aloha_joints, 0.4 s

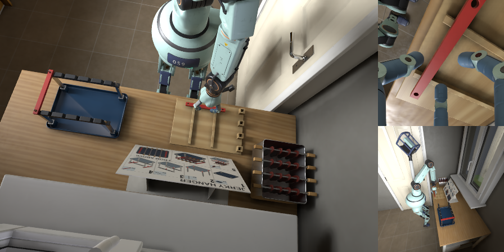R joints -25 33 139 -32 5 57, 269 133 54, -1 -1 -100, 100 0 -1, 48, tips 0 -32 147, 27 16 147, -28 16 146. Torso joints 307. Base. Camera 689 14 993, -32 6 -95, -14 99 10
[-0.436, 0.571, 2.430, -0.562, 0.079, 0.994, 0.34, 0.000, -0.032, 0.147, 0.027, 0.016, 0.147, -0.028, 0.016, 0.146, 0.307, 0.000, 0.000, 0.000]

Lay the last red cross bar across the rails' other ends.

[-0.436, 0.618, 2.422, -1.094, 0.051, 1.527, 0.13, 0.000, -0.015, 0.147, 0.014, 0.008, 0.147, -0.014, 0.008, 0.147, 0.307, 0.000, 0.000, 0.000]
